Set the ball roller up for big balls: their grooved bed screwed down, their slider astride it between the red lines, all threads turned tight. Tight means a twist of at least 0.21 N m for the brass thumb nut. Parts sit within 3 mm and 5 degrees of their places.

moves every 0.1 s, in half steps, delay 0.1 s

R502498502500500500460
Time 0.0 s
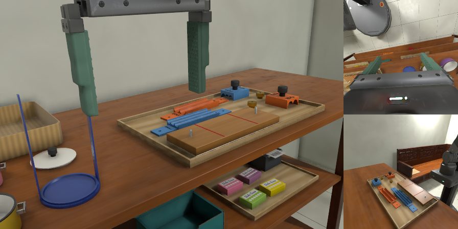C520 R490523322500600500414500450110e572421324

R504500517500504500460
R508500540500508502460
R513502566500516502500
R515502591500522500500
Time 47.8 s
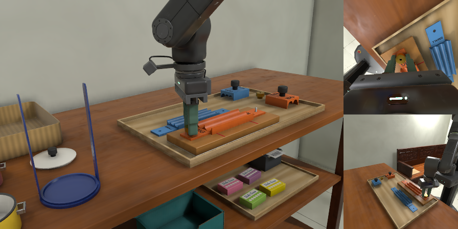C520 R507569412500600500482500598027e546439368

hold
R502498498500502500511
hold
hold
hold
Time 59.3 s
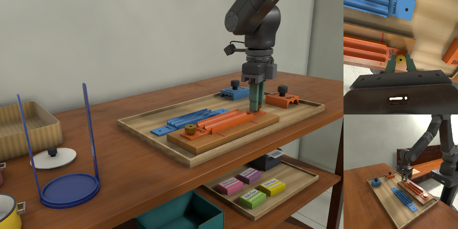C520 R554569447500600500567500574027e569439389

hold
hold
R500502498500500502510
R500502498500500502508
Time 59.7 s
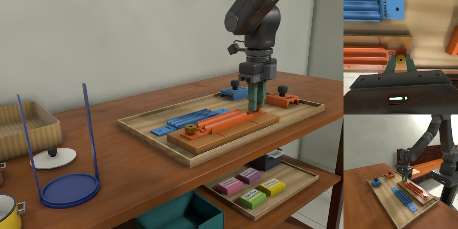C520 R554569447500600500574500567027e569439389

R500502498500500500500
R500502498500494500500
R500498498500454500500
R500496498500412500500
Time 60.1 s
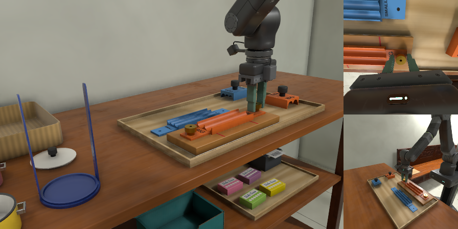C520 R554569447500600500570500571035e568440389

R500498498500392500500
R500498498500388500500
R502498498500388500500
R500498498500388500500
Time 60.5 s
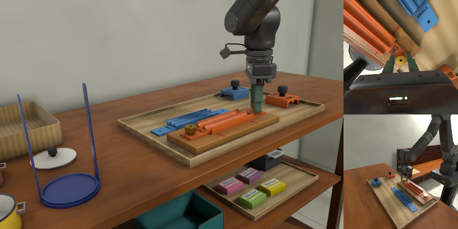C520 R554569447500600500498500600035e568440389

R500498498500390500500
R500498498502390500500
R502498498502388500500
R502498498500388500500
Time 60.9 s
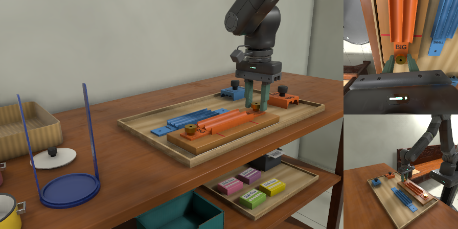C520 R554569447500600501425499566035e569439389

R500500500500388500500
R500500500500388500500
R500498498500388500500
R500498498500388500500
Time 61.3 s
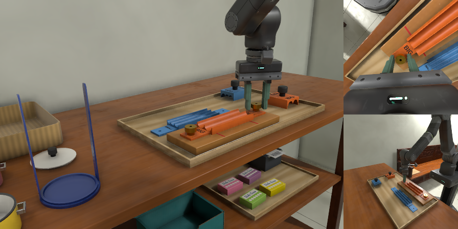C520 R554569447499600500401499487035e569439389

R500498498500388500500
R502498498500388498500
R502498498502388500500
R500498498502390500500
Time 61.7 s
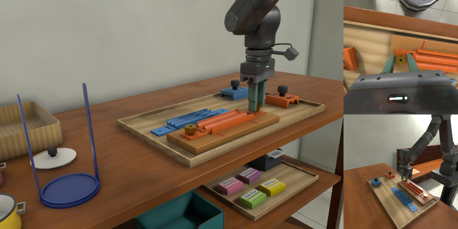C520 R554569447500600500443500418035e569439389

R500498498500390500500
R500498498500388500500
R500500500500388500500
R500498500502388500500
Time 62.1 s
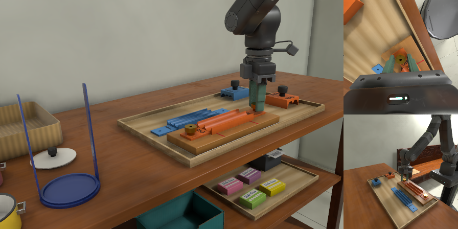C520 R554569447500600500523500403035e569439389

R500498498502388500500
R502498498500388500500
R502498498500388500500
R500498498502388500500
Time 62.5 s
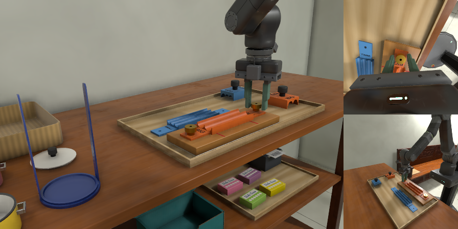C520 R554569447500600500588500452035e569439389

R500498498502390500500
R500498498500396500465
R500500498500434500500
R500500498500476500500
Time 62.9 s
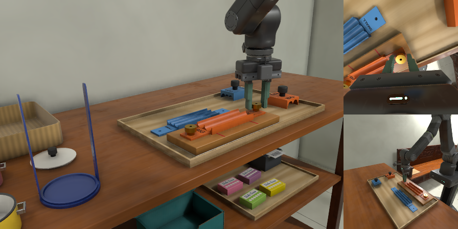C520 R554568447500600500596500527035e569439389

hold
hold
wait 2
R500498498500546500500
R500498498500594500500
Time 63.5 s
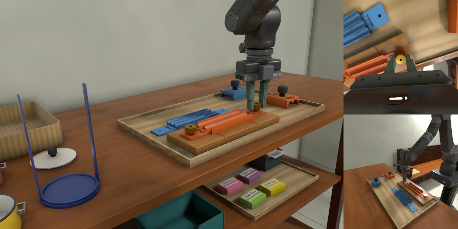C520 R554569447500600500595500531027e569439389

R500498498500610500500
R500498498500610500500
R500498498500612500500
R500498498500612500500
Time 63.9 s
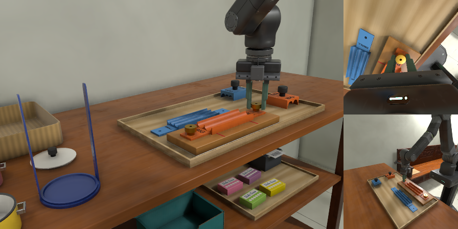C520 R554569447500600500591500458027e569439389

R500498498500612500500
R500498498500612500500
R500498498500612502500
R500498498500612502500
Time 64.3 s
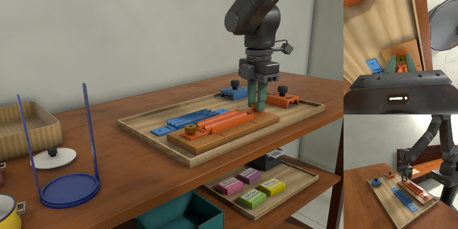C520 R554569447500600500529500404027e569439389

R500498498500612500500
R500498498500612500500
R500498498500612502500
R500498498500612502500
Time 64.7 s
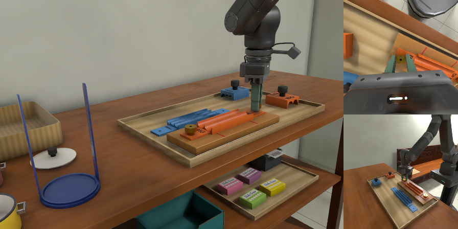C520 R554569447500600500448500414027e569439389

R500498498500612502500
R500498498500612502500
R500498498500612502500
R500498498500612502500
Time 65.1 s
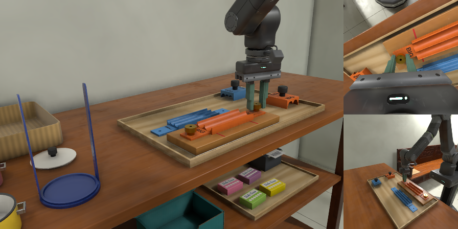C520 R554569447500600501402500481027e569439389

R500498498500612502500
R500498498500612502500
R500498498500612502500
R500498498500612502500
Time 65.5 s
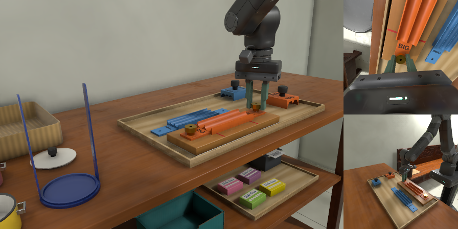C520 R554569447500600500420500561027e569439389

R500498498500612502500
R500498498500610502500
R500498498500610500500
R500498498500612500500
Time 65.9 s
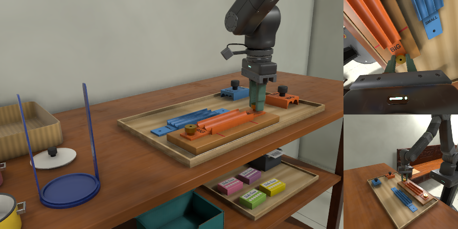C520 R554569447500600500491500600027e569439389

R500498498500612500500
R500498498500604500510
R500498498500566500508
hold
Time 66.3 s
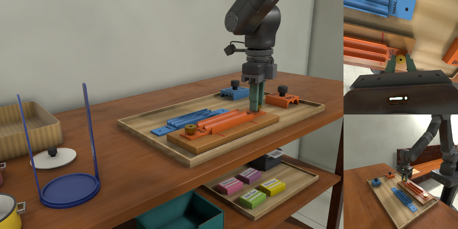C520 R554569447500600500567500575027e569439389

hold
R500498498500492500500
R500498498500454500500
R500498498500412500500
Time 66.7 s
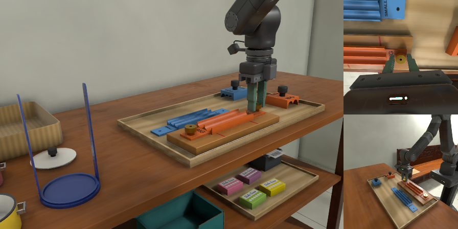C520 R554569447500600500573500569035e569439389

R500500500500392500500
R500500500502390500500
R500498498502388500500
R502498498500388500500
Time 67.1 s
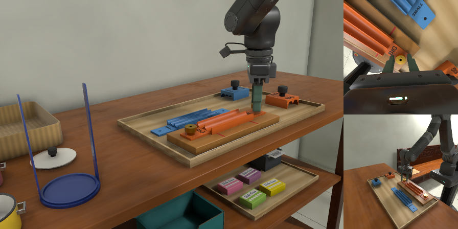C520 R554569447500600500508500600035e569439389

R502500498500388500500
R500500498500388500500
R500498498500390500500
R500498498500390500500
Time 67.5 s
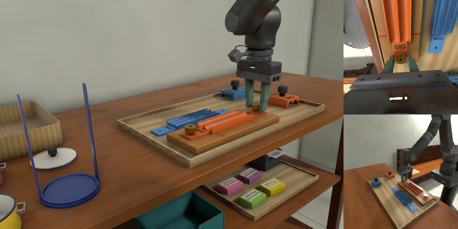C520 R554569447500600500431500573035e569439389

R502498498500388500500
R500498498500388500500
R500498498502388500500
R500498498502388500500
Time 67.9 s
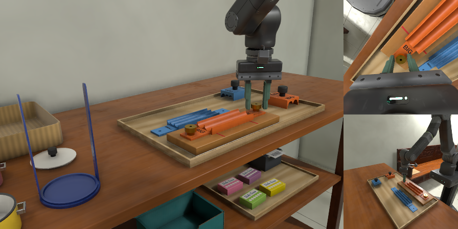C520 R554569447500600500400500498035e569439389

R502498498500388498500
R500500500500388498500
R500500500500388500500
R500498498500390500500
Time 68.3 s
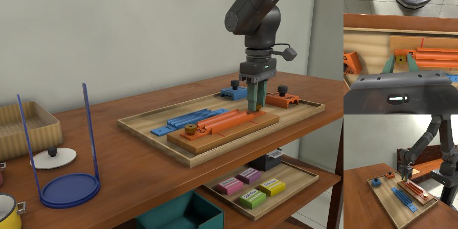C520 R554569447500600500435500424035e569439389

R500498498500390500500
R500498498502388500500
R502500498502388500500
R502498498500388500500
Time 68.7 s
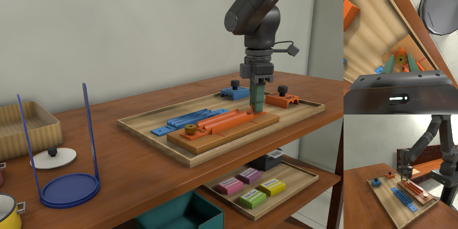C520 R554569447500600500513500401035e569439389

R500498498500388500500
R500498498500390500500
R500500498500390500500
R500500500500388500500
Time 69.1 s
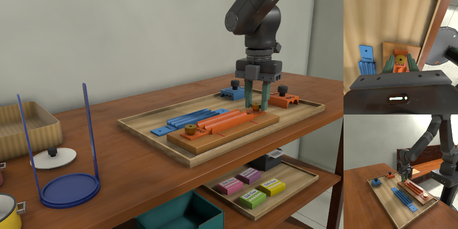C520 R554569447500600500582500443035e569439389

R500498500502388500500
R500498498502396500465
R500498498500434500500
R502498498500476500500
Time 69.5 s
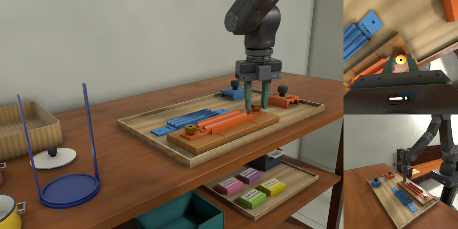C520 R554569447500600500598500520035e569439389

hold
hold
R500498498500500500500
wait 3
R500498498500546500500
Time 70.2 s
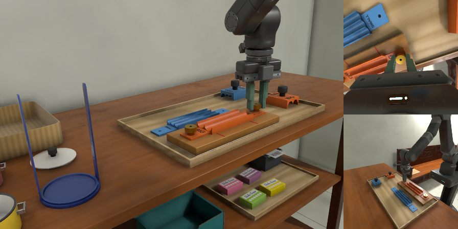C520 R554569447500600500595500531027e569439389

R500498498500594500500
R500498498500610500500
R500498498500610500500
R500500498500612500500
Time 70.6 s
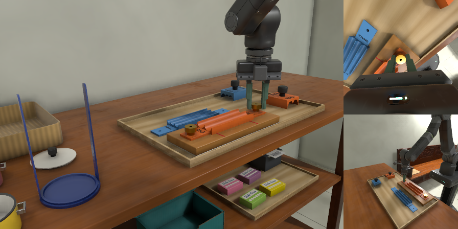C520 R554569447500600500597500477027e569439389

R500500498500612500500
R500498498500612502500
R500498498500612502500
R500498498500612500500
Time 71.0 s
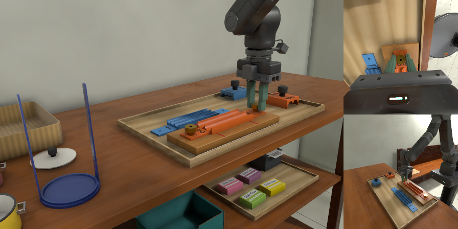C520 R554569447500600500548500412027e569439389

R500498498500612500500
R500500498500612500500
R500500498500612500500
R500498498500612500500
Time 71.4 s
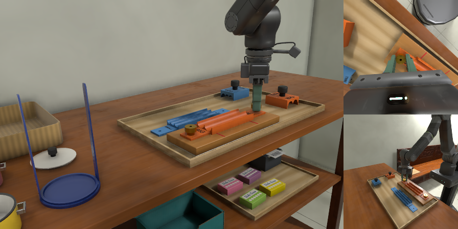C520 R554569447500600500467500406027e569439389

R500498498500612502500
R500498498500612502500
R500498498500612502500
R500500498500612502500
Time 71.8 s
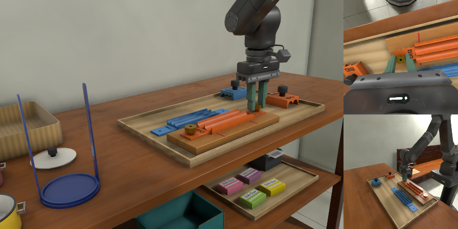C520 R554569447500600500408500461027e569439389

R500500498500612502500
R500498498500612502500
R500498498500612502500
R500498498500612502500
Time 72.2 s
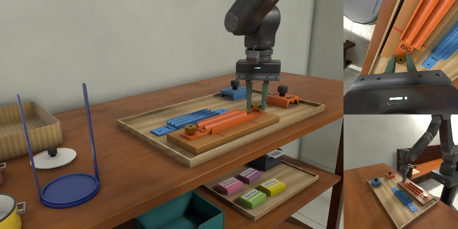C520 R554569447500600500410500543027e568439389

R500498498500612502500
R500500498500612500500
R500500498500610500500
R500498498500610500500
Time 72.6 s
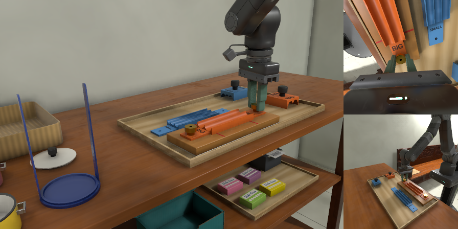C520 R554569447500600500472500596027e569439389

R500498498500612500500
R500498498500612500500
R500498498500604500510
R500498498500566500508
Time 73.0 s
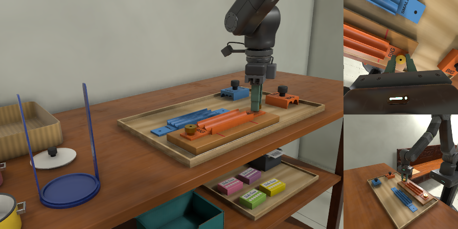C520 R554569447500600500552500586027e569439389

hold
hold
R500500498500492500500
R502500498500454500500
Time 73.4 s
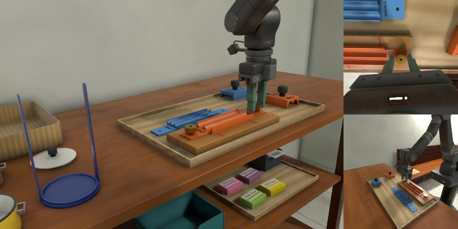C520 R554569447500600500574500567035e568439389

R502498498500412500500
R500498500500392500500
R500498500500390500500
R500500498500388500500
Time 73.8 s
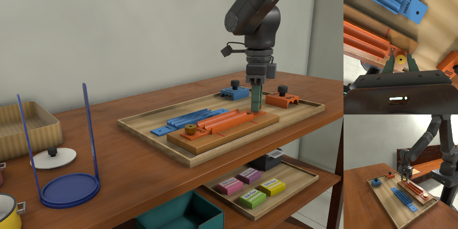C520 R554569447500600500529500596035e568439389

R500498498500388500500
R500498498500388500500
R500498498500388502500
R502500498500388502500
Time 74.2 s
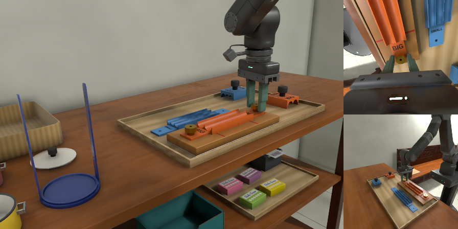C520 R554569447500600500448500585035e568439389

R502500498502390500500
R500498498502390500500
R500498498500388500500
R500498500500388498500
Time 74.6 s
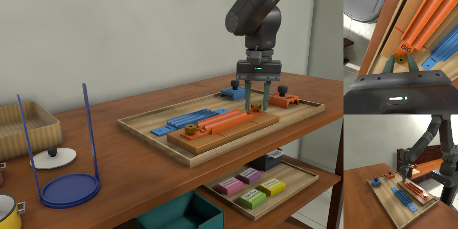C520 R554569447499600500402499519035e569439389

R500500498500388498500
R500498498500388500500
R502498498500388500500
R502498498500388500500
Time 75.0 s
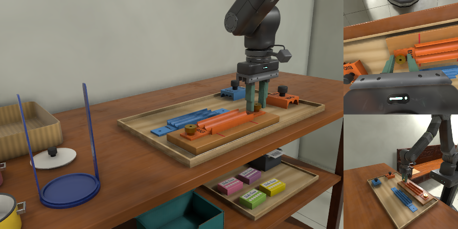C520 R554569447500600500420500439035e569439389

R500500498500390500500
R500500500502390500500
R500498500502388500500
R500498498500388500500
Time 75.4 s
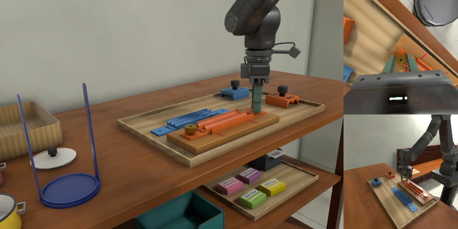C520 R554569447500600500491500400035e569440389

R500498498500388500500
R500498498500388500500
R502498498502388500500
R500500498502388500500
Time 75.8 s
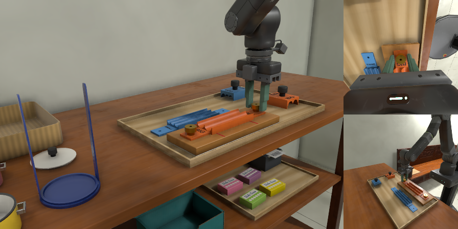C520 R554569447500600500568500427035e569439389

R500498498500388500500
R500498498500388500500
R502498498500396500465
R502500498500436500500
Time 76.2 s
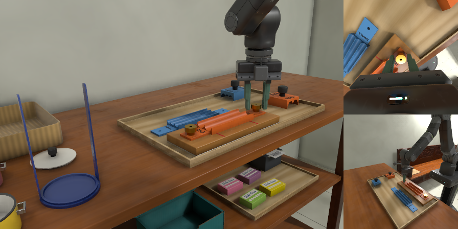C520 R554569447500600500600500502035e569439389

R500500500500476500500
hold
R500498498
hold
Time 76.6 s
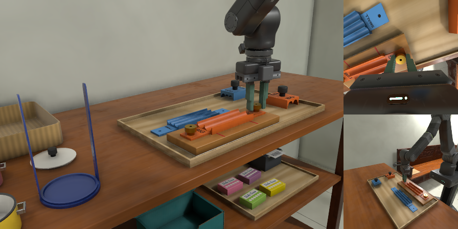C520 R554569447500600500595500531027e569440389

hold
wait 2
R500498498500548500500
R500498498500594500500
R500498498500610500500
